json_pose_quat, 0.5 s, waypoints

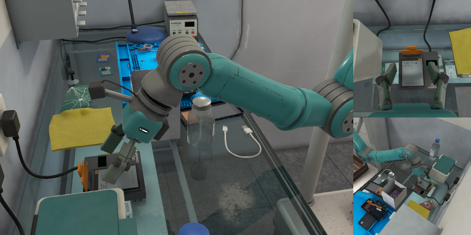R 992 110 63, 59 0 -80, 1 -100 1, 74. Camera 960 638 496, -15 -82 -55, -98 18 0
{"arm": {"position": [0.992, 0.110, 0.063], "rotation": [0.002, 0.950, 0.004, 0.313], "gripper": 0.074}}

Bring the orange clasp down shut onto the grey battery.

{"arm": {"position": [0.996, 0.110, 0.067], "rotation": [0.003, 0.952, 0.004, 0.305]}}
